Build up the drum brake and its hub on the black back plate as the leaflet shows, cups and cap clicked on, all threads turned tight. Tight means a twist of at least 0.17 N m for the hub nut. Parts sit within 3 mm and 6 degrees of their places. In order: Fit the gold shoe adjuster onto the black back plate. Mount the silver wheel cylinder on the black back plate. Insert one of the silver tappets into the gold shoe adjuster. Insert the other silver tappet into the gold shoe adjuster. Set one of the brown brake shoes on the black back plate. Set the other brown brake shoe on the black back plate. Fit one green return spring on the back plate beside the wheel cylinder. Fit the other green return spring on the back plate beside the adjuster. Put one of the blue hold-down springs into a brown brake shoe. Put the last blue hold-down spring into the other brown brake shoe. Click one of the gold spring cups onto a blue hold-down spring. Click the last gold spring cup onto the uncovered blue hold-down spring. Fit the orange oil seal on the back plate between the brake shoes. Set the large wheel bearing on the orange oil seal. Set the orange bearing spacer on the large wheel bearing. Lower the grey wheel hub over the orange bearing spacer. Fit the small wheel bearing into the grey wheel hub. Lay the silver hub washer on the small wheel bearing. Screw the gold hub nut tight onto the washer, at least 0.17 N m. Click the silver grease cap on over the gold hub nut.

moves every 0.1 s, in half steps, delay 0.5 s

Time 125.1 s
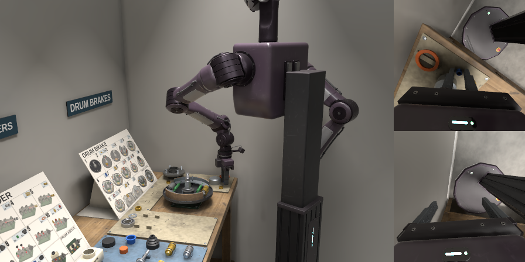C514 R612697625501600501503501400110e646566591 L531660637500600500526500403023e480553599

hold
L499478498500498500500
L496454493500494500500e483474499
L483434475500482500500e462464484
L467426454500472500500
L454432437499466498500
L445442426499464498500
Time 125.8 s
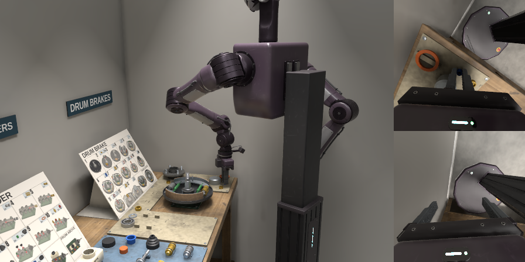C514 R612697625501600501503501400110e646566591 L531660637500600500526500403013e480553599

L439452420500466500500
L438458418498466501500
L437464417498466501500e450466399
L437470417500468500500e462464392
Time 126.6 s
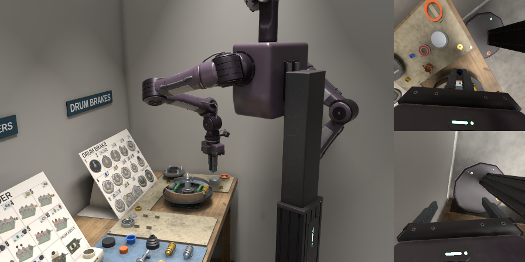C514 R612697625501600501503501400110e646566591 L512634614500600500564500423013e455538570

L437502417500462500500
L443516422500460500500
L462532446500468500500
L481540472500480500500
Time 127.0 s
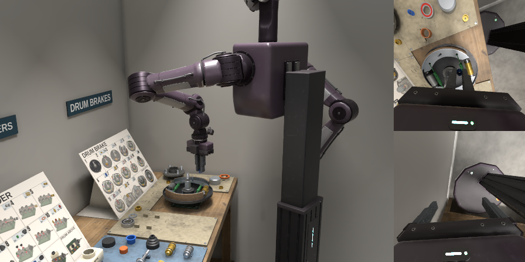C514 R612697625501600501503501400110e646566591 L499629597500600501579500439013e451532549

L492534491498488501500
L499520498
L501508502
hold
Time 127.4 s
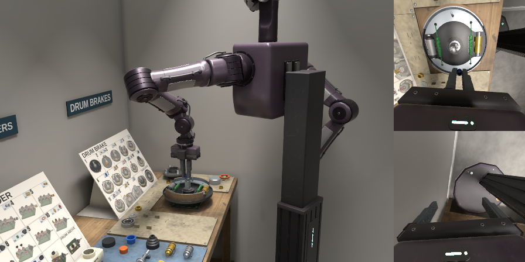C514 R612697625501600501503501400110e646566591 L485630579500600500594500465013e457528519

hold
hold
L503498501
L504498502
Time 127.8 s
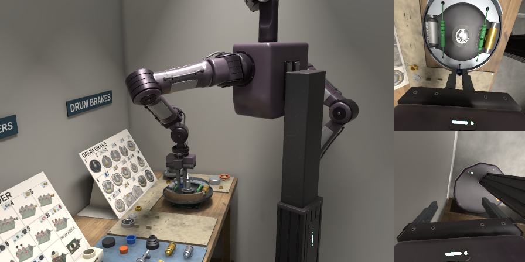C514 R612697625501600501503501400110e646566591 L482637575500600500597500475013e458529516

L505498504
hold
hold
hold
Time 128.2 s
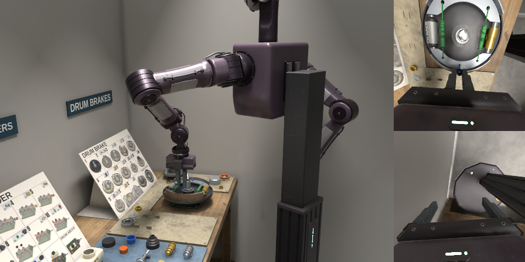C514 R612697625501600501503501400110e646566591 L482637575500600500597500475013e458529516

hold
hold
hold
hold
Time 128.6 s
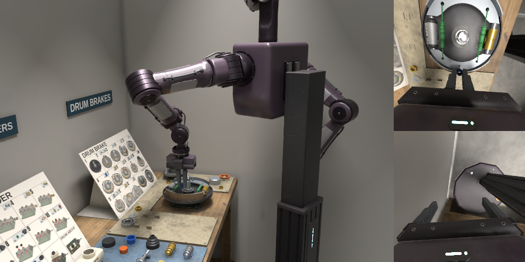C514 R612697625501600501503501400110e646566591 L482637576500600500597500475013e458530516

hold
L503506501e496498505
L503514501e495502508
L503518501501500502500e497504507
L503520501
L503522501
L502524499
L502518499
L503510501
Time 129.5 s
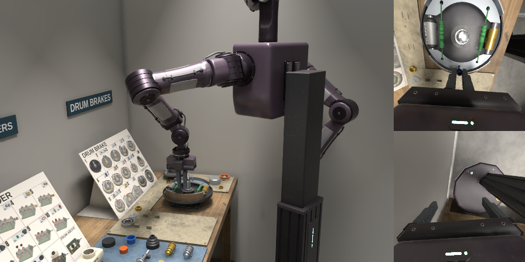C514 R612697625501600501503501400110e646566591 L482639576500600500597500475013e458530517

hold
hold
L503500501500500500510
L503500501500500500506
